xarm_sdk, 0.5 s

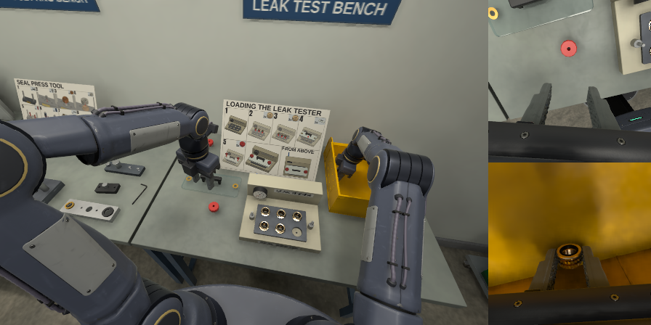R 651 -279 25, 3 12 -99, -97 23 0, 30. L 403 200 207, 0 0 -100, -35 -94 0, 44. Base. Camera 52 13 702, 67 12 -74, 17 -99 0
right.set_servo_cartesian([650.6, -278.9, 25.3, 179.8, 7.1, -103.1])
right.set_gripper_position(235)
left.set_servo_cartesian([402.9, 199.6, 206.8, 180.0, 0.1, -20.6])
left.set_gripper_position(341)
base.move(0.0, 0.0, 0.0)

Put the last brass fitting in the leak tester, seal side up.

right.set_servo_cartesian([648.3, -287.1, 98.2, 179.9, 7.1, -103.1])
right.set_gripper_position(3)
left.set_servo_cartesian([402.8, 199.6, 206.9, 180.0, 0.1, -20.6])
